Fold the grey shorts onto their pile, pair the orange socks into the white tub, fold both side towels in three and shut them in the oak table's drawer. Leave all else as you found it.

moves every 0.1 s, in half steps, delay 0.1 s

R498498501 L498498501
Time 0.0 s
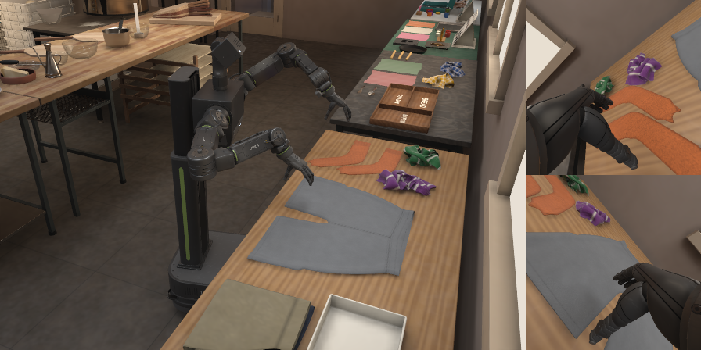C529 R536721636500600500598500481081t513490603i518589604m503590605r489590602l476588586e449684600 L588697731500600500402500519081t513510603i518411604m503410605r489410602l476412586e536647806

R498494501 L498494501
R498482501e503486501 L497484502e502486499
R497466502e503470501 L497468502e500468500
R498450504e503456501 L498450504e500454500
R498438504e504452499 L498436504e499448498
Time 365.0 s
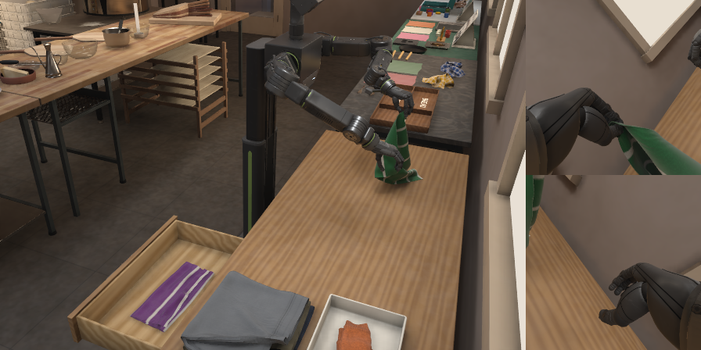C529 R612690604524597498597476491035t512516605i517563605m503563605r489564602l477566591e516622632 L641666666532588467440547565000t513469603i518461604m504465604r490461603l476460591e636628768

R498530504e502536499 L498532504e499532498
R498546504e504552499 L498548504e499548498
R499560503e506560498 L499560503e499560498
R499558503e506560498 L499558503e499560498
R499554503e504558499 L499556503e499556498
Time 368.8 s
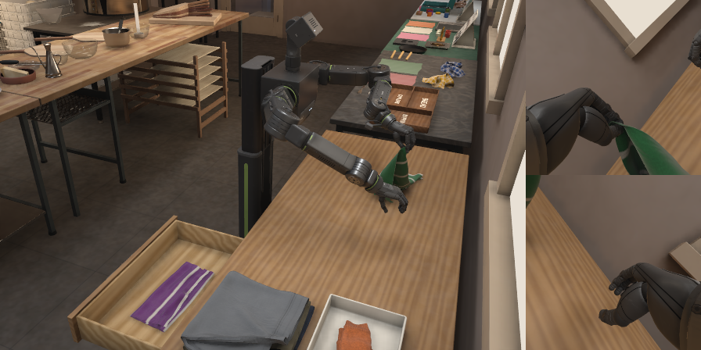C529 R611715577524597499597476494035t512516605i517563605m503563605r489564602l477566591e515648602 L639691640533588468438547563000t513469603i518461604m504465604r490461603l476460591e630653742

hold
R498498501
hold
R503500515506498501500t500494500i500505500m500506500r500505500l500503500
R508506533518496505500t500493500i500507500m500507500r500506500l500506500 L499496503
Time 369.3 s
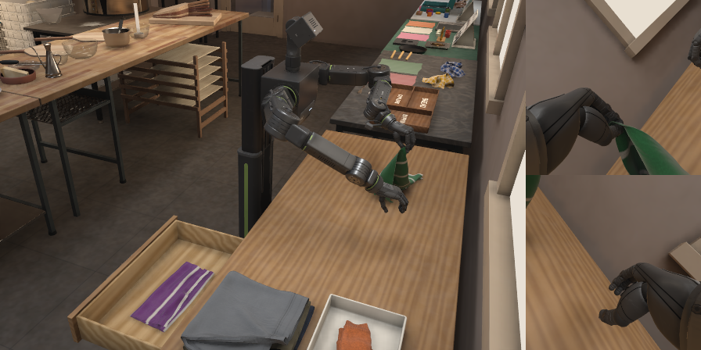C529 R612715577524597499597476494035t512516605i517563605m503563605r489564602l477566591e515648602 L639691639533588468438547563000t513469603i518461604m504465604r490461603l476460591e630653742

R514510549527494508500e519524496 L499494503
R520512557533492509500e527530496 L498494501
R520514557533492509500e525534497 L498494501
R518516558535492508500e530530498 L497494502
R518516558535492508500e533532499 L497492502
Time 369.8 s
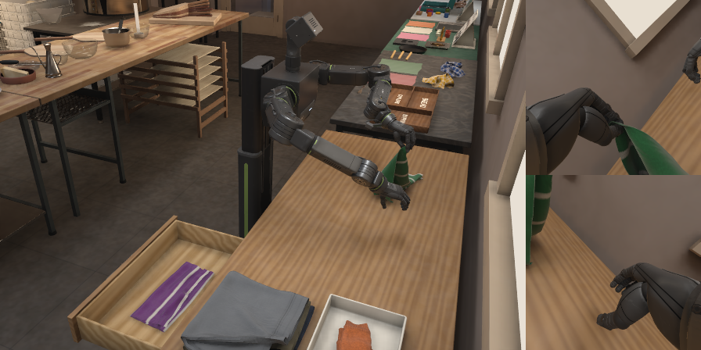C529 R615718588518596520598483495048t512509605i518570605m503570605r489570602l477572591e519652602 L639690639533588468438547563000t513469603i518461604m504465604r490461603l476460591e630652742

R519516560535492508500
R519516560535492508500 L499494503
R519516560535492508500 L499494503
R519516560532494507500 L499492503
R518518565527494508500 L498492501
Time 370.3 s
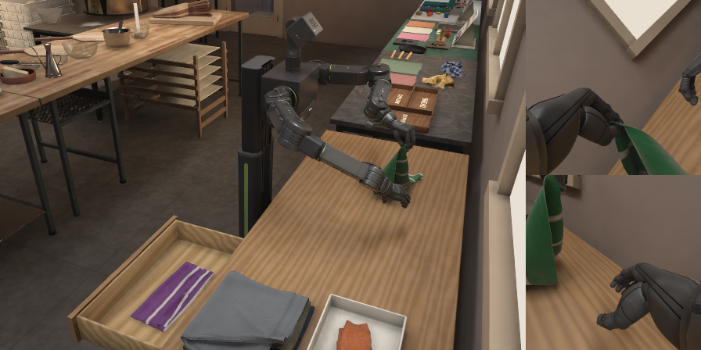C529 R619722601510589545599490498048t512509605i518570605m503570605r489570602l477572591e526657602 L638689639533588468438547563000t513469603i518461604m504465604r490461603l476460591e630652742

R519518570525496507500 L498492501
R518518572522498507500 L497492502
R518518572522498507500 L497490502
R518516572522498507500 L497490502
R517518574522498507500 L498490501
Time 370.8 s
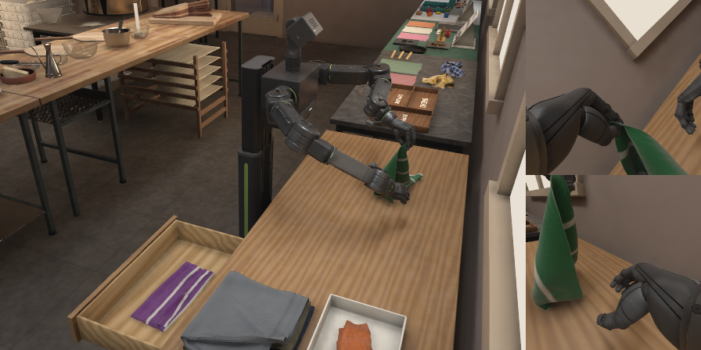C529 R624726616504579561600496499048t512509605i518570605m503570605r489570602l477572591e533661603 L638687639533588468438547563000t513469603i518461604m504465604r490461603l476460591e630651741

R515518572522498507500 L498492501
R514516559516498506500
R508508536
L499496503
R499498506502500499500
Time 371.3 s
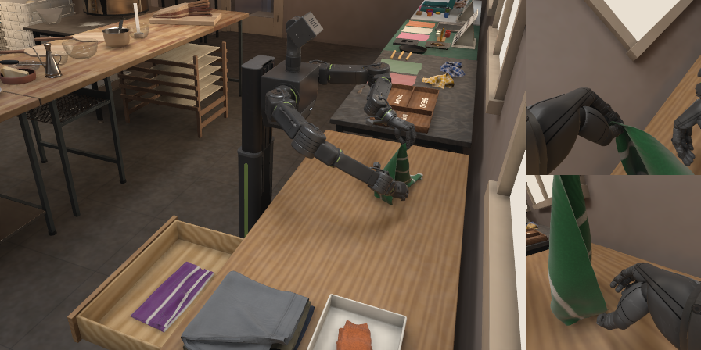C529 R627729628500571570600500500048t512509605i518570605m503570605r489570602l477572591e538664605 L638686639533588468438547563000t513469603i518461604m504465604r490461603l476460591e630650741

hold
hold
hold
hold
hold
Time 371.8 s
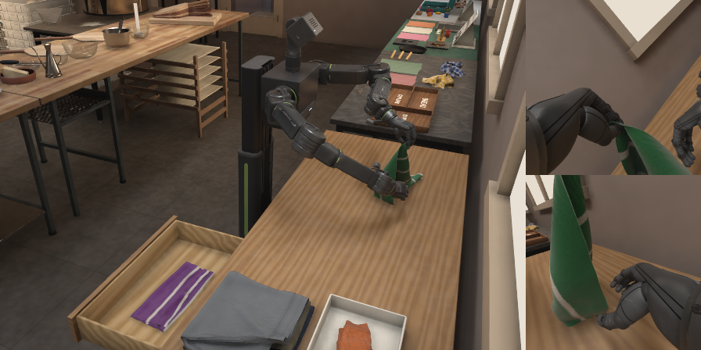C529 R627729628500571571600500500048t512509605i518570605m503570605r489570602l477572591e538665605 L638686639533588468438547563000t513469603i518461604m504465604r490461603l476460591e630650741

R498498501
hold
hold
R498498501
hold
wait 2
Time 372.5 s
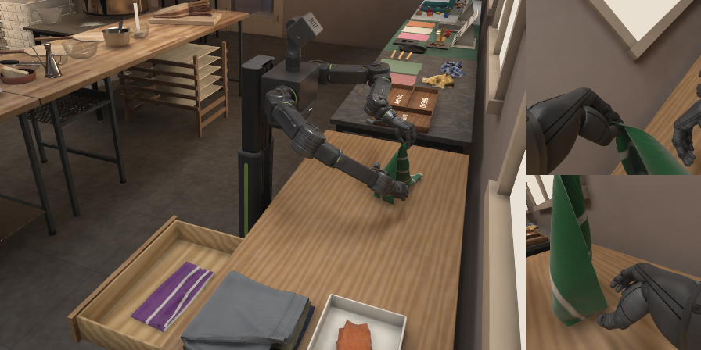C529 R627729628500571571600500500048t512509605i518570605m503570605r489570602l477572591e538665605 L638686639533588468438547563000t513469603i518461604m504465604r490461603l476460591e630650741

R501508509
R505516514
R508522519
R509522520
R509522520
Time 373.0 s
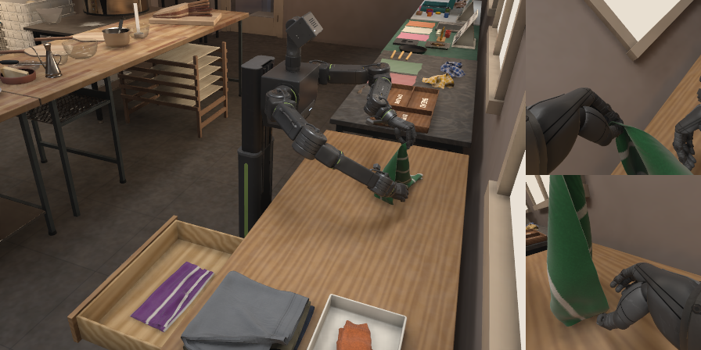C529 R627732629500571571600500500048t512509605i518570605m503570605r489570602l477572591e540666605 L638686639533588468438547563000t513469603i518461604m504465604r490461603l476460591e630650741

R508522519
R505524521
R499526523
R497526524
R496522522
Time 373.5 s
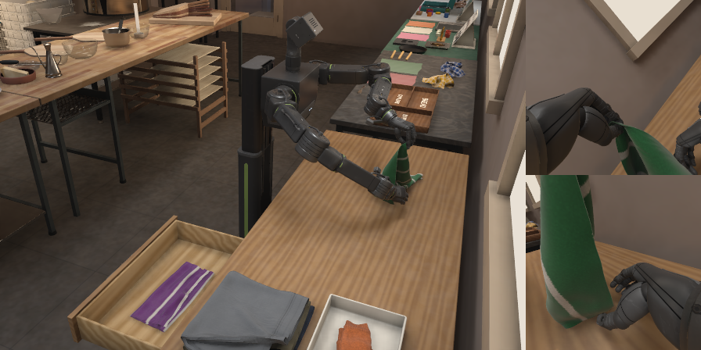C529 R629737633500571571600500500048t512509605i518570605m503570605r489570602l477572591e542670606 L638686639533588468438547563000t513469603i518461604m504465604r490461603l476460591e630650741

R497514517
hold
hold
hold
Rt501504500i500497500m500497500r500497500l500496500
Rt501506500i500495500m500495500r500495500l500494500
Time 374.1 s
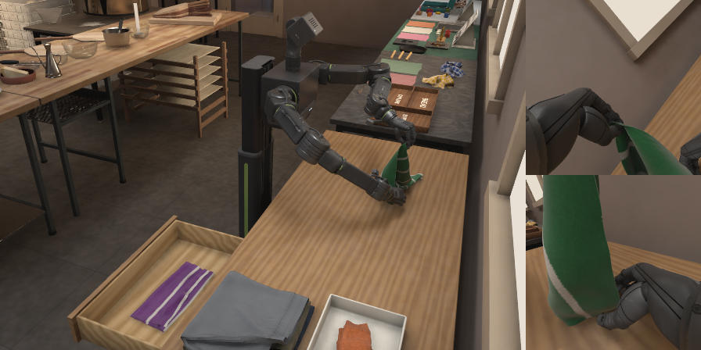C529 R629741636500571571600500500048t512509605i518570605m503570605r489570602l477571591e543671607 L638686639533588468438547563000t513469603i518461604m504465604r490461603l476460591e630650741

Rt500506500i500495500r500495500l500494500
Rt500505500i500495500m500495500r500495500l500494500
Rt500504500i500495500m500495500r500495500l500494500
Rt500504500i500495500r500494500l500494500
Rt500504500i500495500m500496500r500494500l500494500
